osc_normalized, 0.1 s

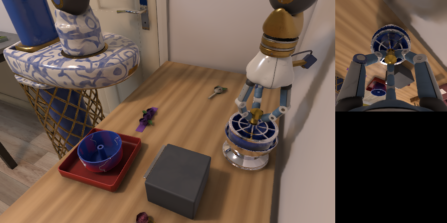R 658 -97 944, -1 0 -100, 20 -98 -1, 24, tips 0 -21 146, 17 8 145, -18 9 145. Base. Camera 643 -525 1256, -35 70 -62, 90 43 -3

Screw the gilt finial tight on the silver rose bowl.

[0.003, 0.002, 0.005, -0.006, 0.001, 0.310, 0.64, 0.000, -0.010, 0.003, 0.006, 0.007, 0.002, 0.000, 0.000, 0.000, 0.000, 0.000, 0.000]
